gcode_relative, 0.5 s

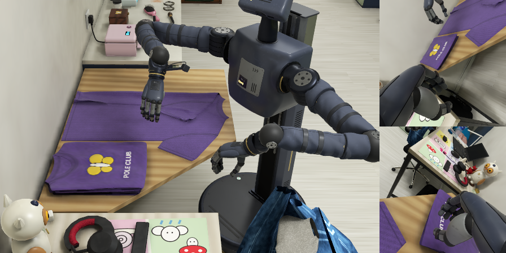R 464 -128 901, 8 -3 -100, 67 75 3, 27, tips 15 26 124, 21 68 125, 4 68 126, -13 68 121, -28 71 109. L 442 247 882, 16 -7 -98, -38 92 -12, 27, tips 15 -26 124, 21 -68 125, 4 -68 125, -12 -69 122, -27 -70 109. Base. Camera 1257 1080 1859, -51 -64 -57, -79 61 2

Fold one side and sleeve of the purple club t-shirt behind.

T1 G91 G1 X-0.2 Y-0.3 Z-0.4
M100 (base) 13.3 -2.2 -18.5
